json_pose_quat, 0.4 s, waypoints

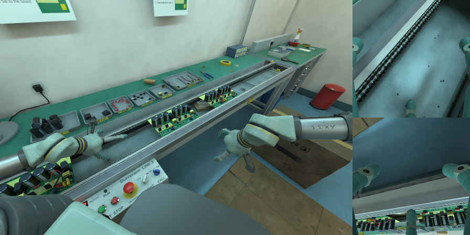R 472 -24 127, 32 22 -92, -13 97 19, 100, tips 0 -58 147, 50 29 147, -50 29 147. L 340 490 76, 71 -2 -70, 42 -79 44, 142, tips 0 82 147, 71 -41 146, -70 -41 147. Base. Head 22 42. Camera 82 54 602, 70 27 -67, 38 -93 2
{"right": {"position": [0.472, -0.024, 0.127], "rotation": [0.167, -0.047, 0.979, 0.103], "gripper": 0.100, "thumb": [0.000, -0.058, 0.147], "index": [0.050, 0.029, 0.147], "middle": [-0.050, 0.029, 0.147]}, "left": {"position": [0.340, 0.490, 0.076], "rotation": [0.131, 0.875, 0.293, 0.363], "gripper": 0.142, "thumb": [0.000, 0.082, 0.147], "index": [0.071, -0.041, 0.146], "middle": [-0.070, -0.041, 0.147]}, "base": [0.000, 0.000, 0.000], "head": [0.385, 0.734]}

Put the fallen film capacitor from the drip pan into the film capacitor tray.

{"right": {"position": [0.473, -0.024, 0.127], "gripper": 0.101, "index": [0.051, 0.028, 0.147]}, "left": {"position": [0.337, 0.485, 0.085], "rotation": [0.132, 0.874, 0.293, 0.366], "thumb": [0.000, 0.081, 0.147], "index": [0.070, -0.041, 0.147], "middle": [-0.074, -0.043, 0.145]}, "head": [0.384, 0.734]}
